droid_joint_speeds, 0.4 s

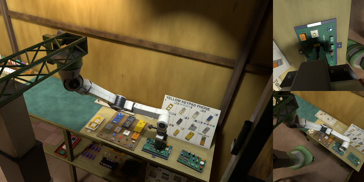R joints 37 47 56 56 -37 -87 7, 554 -531 892, 0 -1 -100, -100 -4 0, 11. Torso joints 592. Base. Camera -507 -770 2084, 76 32 -57, 43 -90 7

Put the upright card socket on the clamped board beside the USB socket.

[0.00, 0.00, 0.00, 0.00, 0.00, 0.00, 0.00, 0.72, 0.000, 0.000, 0.000, 0.000]
